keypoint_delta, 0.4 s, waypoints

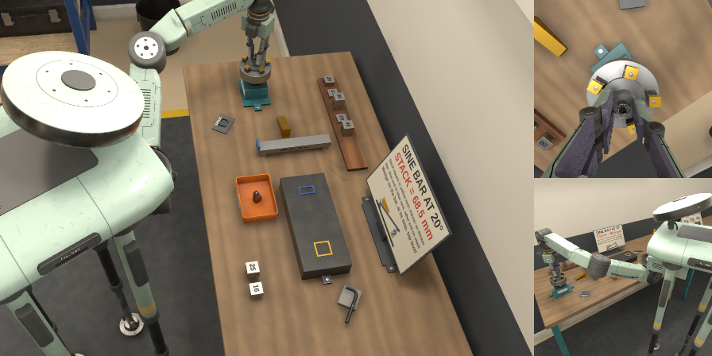R 35 1161 1305, 0 100 0, -87 0 49, 22. Base. Camera 1329, 5 81 59, 100 -6 0

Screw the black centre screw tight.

R500500500503499535498499465 B500500500
